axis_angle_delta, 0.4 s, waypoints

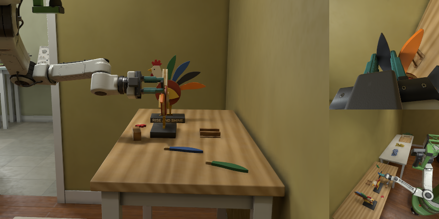R 810 237 1010, 100 1 1, 1 -41 -91, 31. Base. Camera 908 -1088 1175, -6 98 -19, 100 6 0

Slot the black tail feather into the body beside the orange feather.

position: 0.0 0.0 0.0; gripper: 4.6
base: 0.0 0.0 0.0
